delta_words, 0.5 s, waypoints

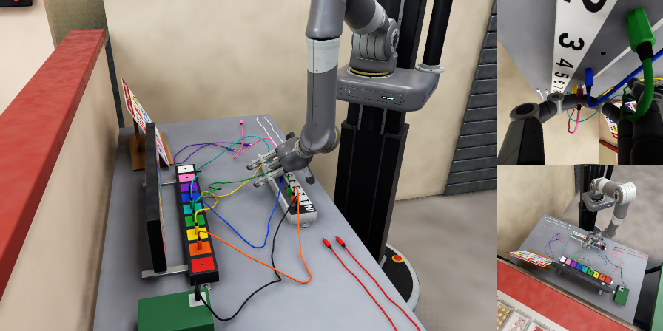R 94 658 1186, -34 69 64, -87 2 -49, 4, tips 0 -15 159, 30 92 177, 0 12 161, -30 92 177. Base. Camera 1535, -1 48 88, 100 1 0

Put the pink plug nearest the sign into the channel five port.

R left 1 down 17 away 3 tipaway 1 ccw 3 tipright 1 close 4t500512492i500502499m500481488r500502499 B500500500
